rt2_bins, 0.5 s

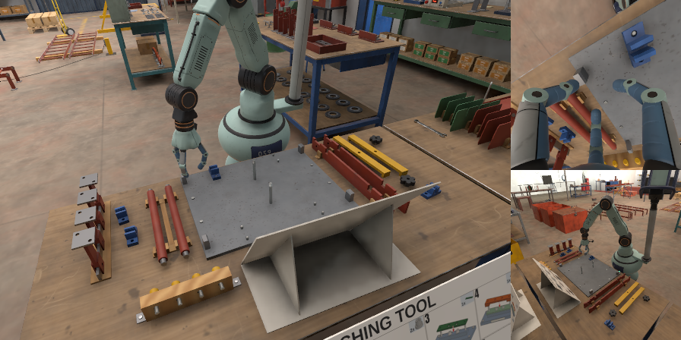R 209 -356 86, 3 -8 -100, 85 53 -2, 58, tips 0 -37 147, 32 18 147, -32 19 147. Base. Camera 1090 -436 676, -76 28 -58, 37 93 -4

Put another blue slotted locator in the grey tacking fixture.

0 149 39 129 120 120 136 151 128 128 128 128 128 128 128 128 128 128 128 128
